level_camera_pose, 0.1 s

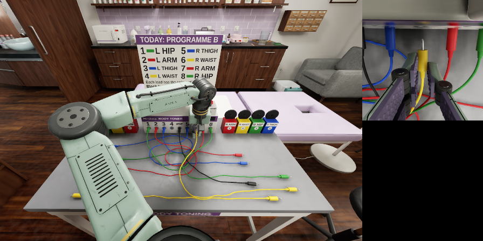R 74 452 464, -1 99 16, 100 1 0, 12. Base. Head 0 39. Camera 511, 0 63 78, 100 0 0
R518613366499599516600501500012 B500500500 E500500

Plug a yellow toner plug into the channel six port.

R518614367500599517600500500000
